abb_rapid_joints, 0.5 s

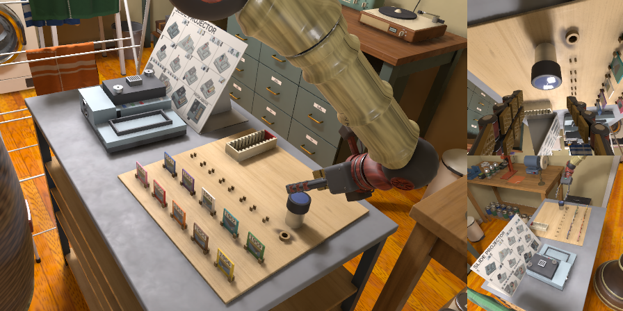R joints 23 67 20 47 43 73 44, 739 -102 132, 1 71 -70, -100 0 0, 66. Torso joints 396. Base. Camera 226 -590 671, 44 69 -58, 87 -48 10
MoveAbsJ [23.0,66.9,19.8,46.6,43.3,73.2,44.0], vmax, fine, tool0;
g_MoveTo 65.8;
Set_torso [395.8];
Set_base [0.0,0.0,0.0];

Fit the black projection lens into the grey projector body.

MoveAbsJ [23.1,69.6,19.8,45.1,43.4,72.1,43.3], vmax, fine, tool0;
Set_base [0.1,0.1,0.0];
